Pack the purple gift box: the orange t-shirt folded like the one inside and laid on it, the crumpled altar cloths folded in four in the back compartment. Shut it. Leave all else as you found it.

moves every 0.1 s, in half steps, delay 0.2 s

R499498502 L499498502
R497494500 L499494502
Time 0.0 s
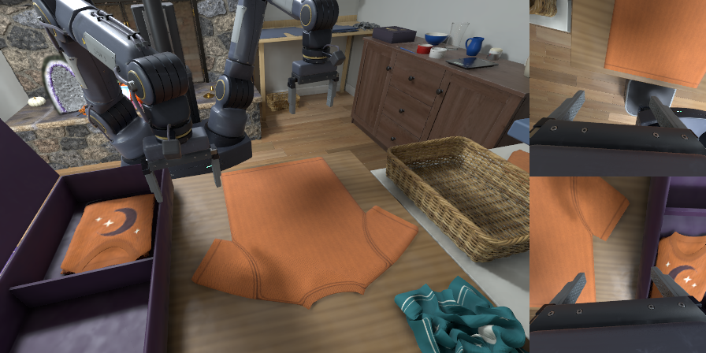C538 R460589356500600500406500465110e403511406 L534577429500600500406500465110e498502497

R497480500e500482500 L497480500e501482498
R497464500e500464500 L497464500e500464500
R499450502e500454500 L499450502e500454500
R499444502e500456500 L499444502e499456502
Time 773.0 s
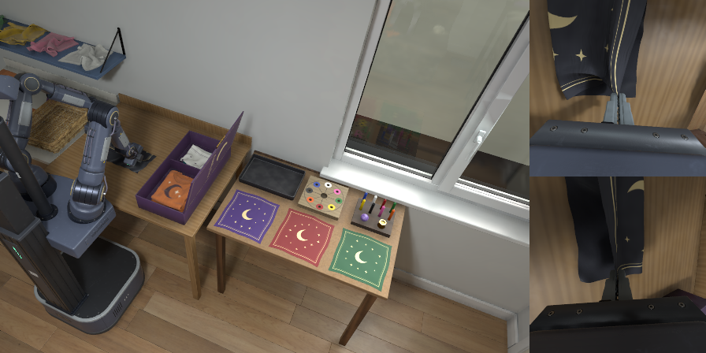C547 R360873610506585552532449580002e358749553 L298872635491597478463476410002e255763613

R497506490506500498500e508506506 L495504488494500502500
R497504492504500498500e504506506 L497502492496500502500
R498500494502500498500e504502504 L498500494
hold
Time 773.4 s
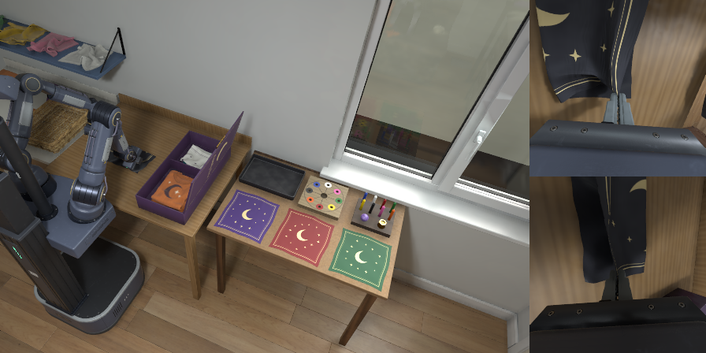C547 R360874609507583555532446578002e360750553 L297873633490596474464473411002e255764614

R498498498
hold
hold
hold
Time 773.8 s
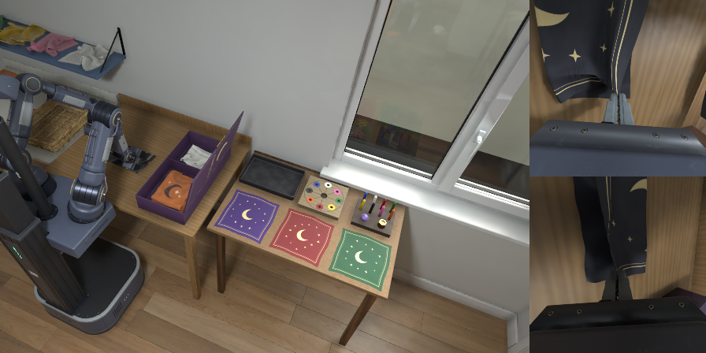C547 R359874608507583555532446578002e360750554 L297873632490596474464472411002e255764614

hold
R500502496 L498502496
R498504494502500498500 L497504492
R497504492 L495506490
R497506492502500498500 L495506490
R497506490504500498500 L497508490
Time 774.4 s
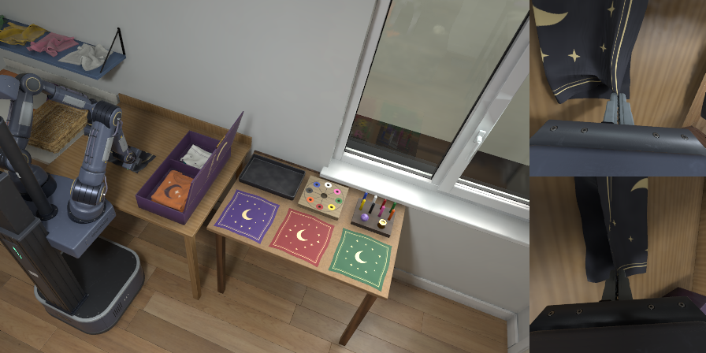C547 R359875608508583556531445578002e360751555 L297874632490596474464472411002e255764614

R497508490 L497508492
R497508492504500500500 L498510494
R497510492 L498510496502500500500
R499510492502500498500 L498512496504500498500
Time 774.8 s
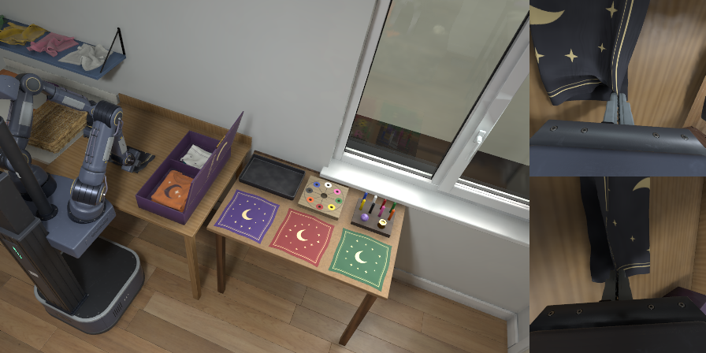C547 R359876606508582557531443576002e361752557 L296875630490596474464472411002e255764614

R498510494502500498500 L498512496506500498500
R498510494 L498512498506500498500
R498510494502500500500 L500510498506500498500
R498508496 L500510498504500498500
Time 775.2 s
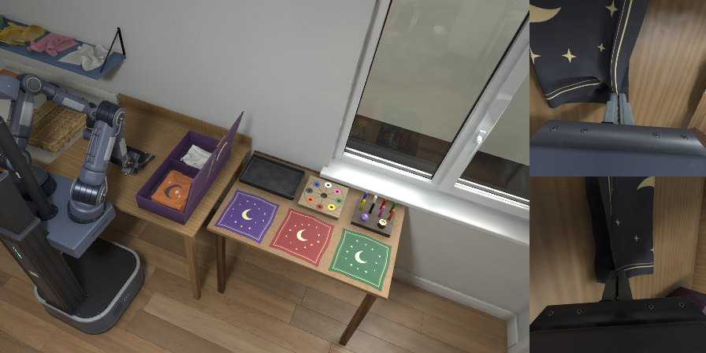C547 R358879605509581558531442576002e362755560 L296878630491597477463475410002e256764614

R498506496502500498500 L498508498504500498500
hold
R498500498
hold
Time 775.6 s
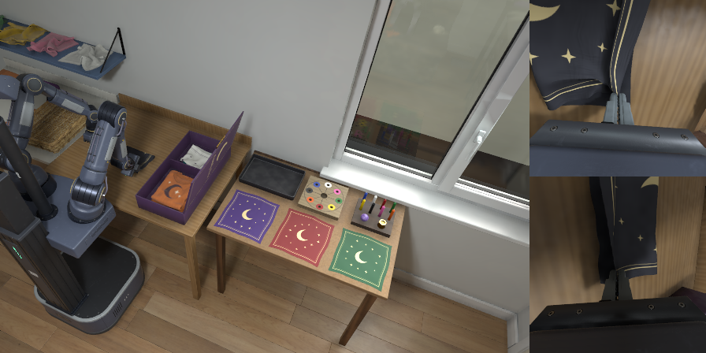C547 R358881604509580559530441575002e362756562 L296880630492598480463479409002e256764614

hold
hold
R500496502500500500510 L498498494500500500510
R502494504 L495498490500500500514
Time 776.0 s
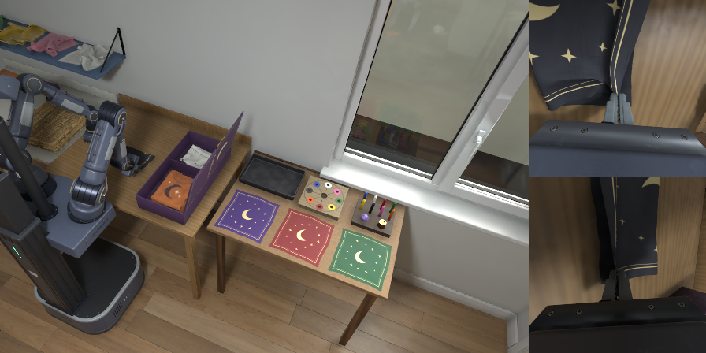C547 R358881604509580559530441575002e362756562 L296880630492598481463479409002e256764614

R502494504 L493498488
R502496504500500500516 L493496488500500500522
R502494504 L493496490
R502494504502500500510 L493496488500500500512
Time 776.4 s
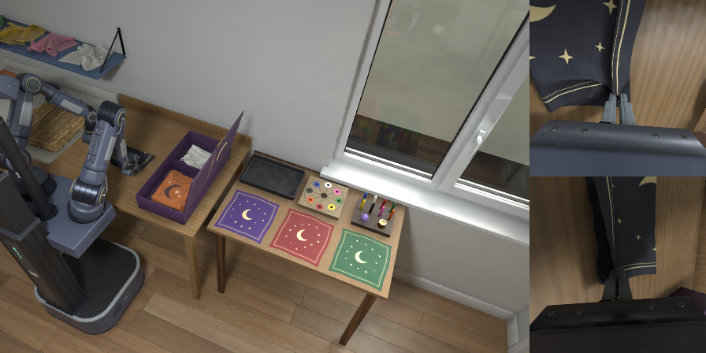C547 R358880605509580559530441575014e361756561 L295880628492598481463479409020e256763613

R502494502 L493498488
R502496502 L495498488
R500496502 L497498492
hold
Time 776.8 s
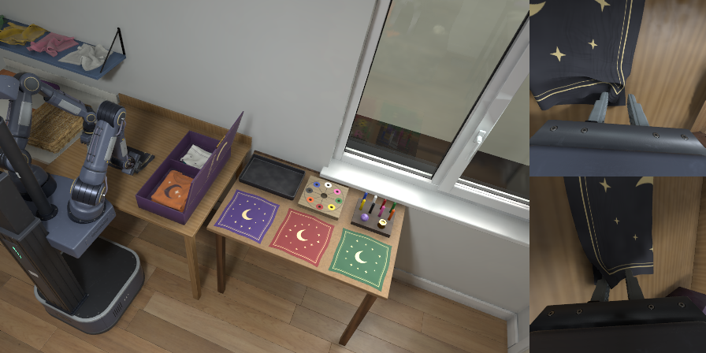C547 R359879606509580560530441575024e362755560 L294880625492598480463479409032e255762612

hold
hold
R498498494 L498496500
R497496492 L498494498
R497494490 L498492498
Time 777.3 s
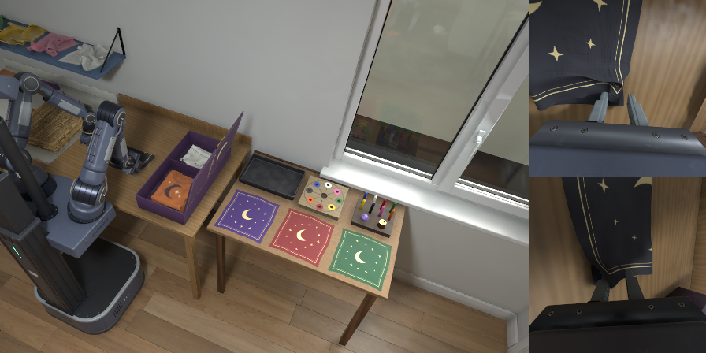C547 R359879606509580559530441575024e362755560 L293879625492598480463479409032e254762612

R497494490 L498492498
R495494488 L496492498
R495494488 L496492498
R495492488 L498490498
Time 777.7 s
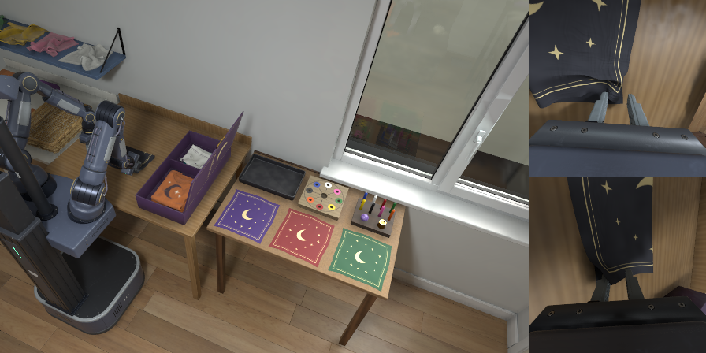C547 R358878604509580560530441575024e361754559 L293878625492598481463479409032e254761611

R495492488 L498490498
R495492488 L498490498
R495492488 L498488498
R495490488 L500488500
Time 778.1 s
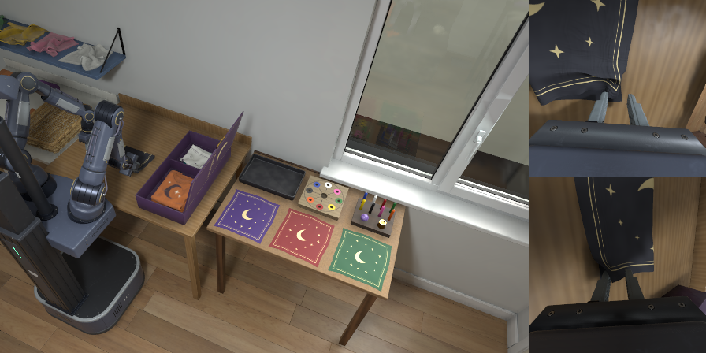C547 R357876602509580560530441575024e360753557 L293876625492598480463479409032e253760610

R495488488 L500488498
R497490488 L498488498
R497490490498502502500 L498486498500502498500
R497488490496504504500 L500486500502508498500
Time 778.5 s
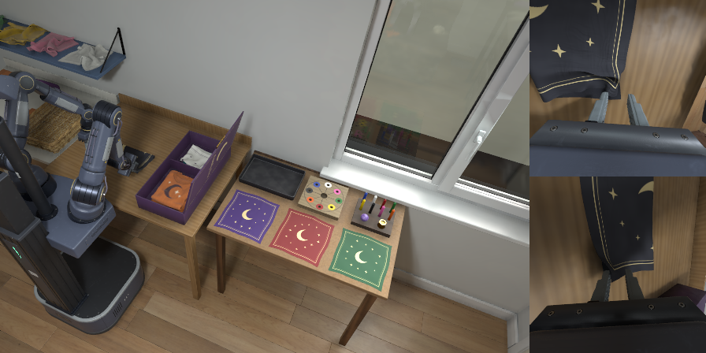C547 R356875600509580559530441575024e360751554 L293874625492598480463479409032e252759609

R497486490492506507503 L502484502504512496503
R499484490491508509500 L506482504504514494500
R497484490491508509500 L506482506502514494504
R497484490491508509500 L507482508502514496500
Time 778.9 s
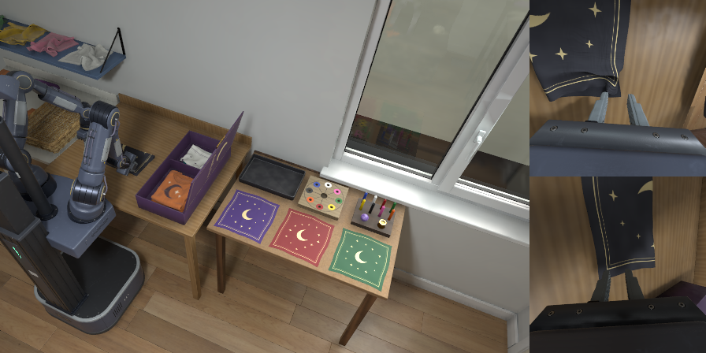C547 R356872598508583555536446576024e359747549 L293871626493598483456482412032e250757608

R497484490489508509500 L509482511504514496500
R499484490489508509500 L513482513504514494500
R497484492491510509504 L513484513504514494500
R496484494491512509500 L513488511504518494500
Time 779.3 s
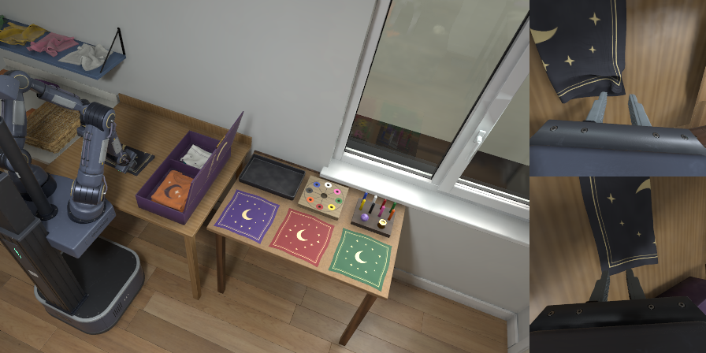C547 R355869596505587549544454577027e357744542 L295867628495599486447485417036e249756607

R497484492489514511503 L515490511502520494505
R499484492489522513500 L519490511502526494500
R498486494489528513500 L521492511502530496500
R498490496492520507500 L514496507502520498500
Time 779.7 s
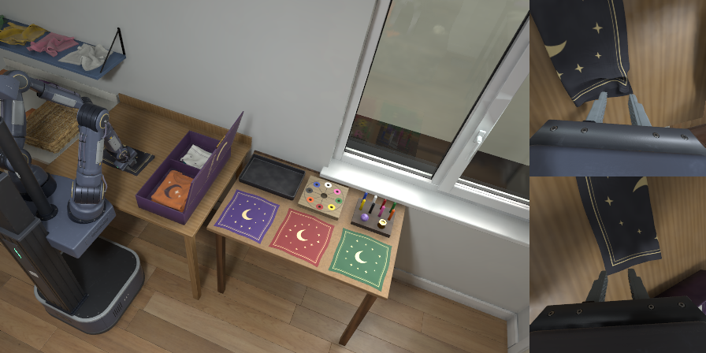C547 R355866595503591542556464574034e352741538 L299865631497599488434490425041e248757607

hold
L500498498
R500500498502500500500
hold
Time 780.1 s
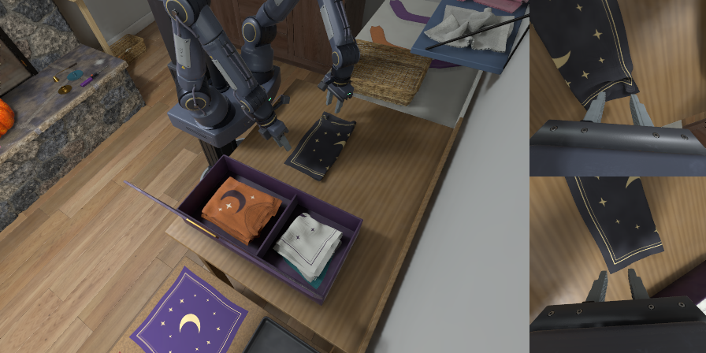C555 R497716430537592490556469423034e442592448 L544717475490599505447491584041e531609530

hold
hold
R496494503509514505504 L500496486498516498503
R495488505515528508508 L502494471496530499504
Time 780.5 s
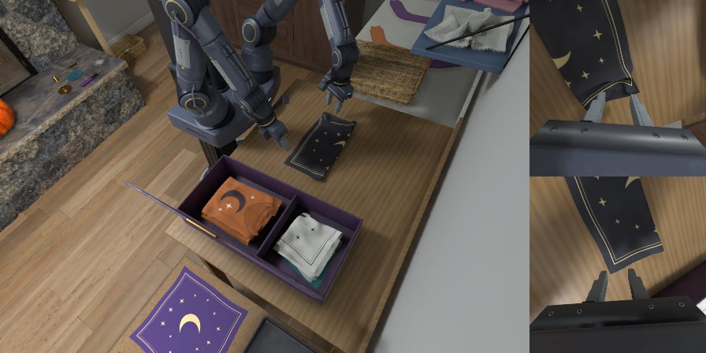C555 R497717429538592489556468423034e442592447 L544717475490599505447491584041e531609530

R495486505517534510500 L505494461494536499500
R495486505517534510511 L505494461494534499500
R495488505517532508500e514502541 L503494459496534499500
R497488504517532508504e515504536 L501496460496534497505
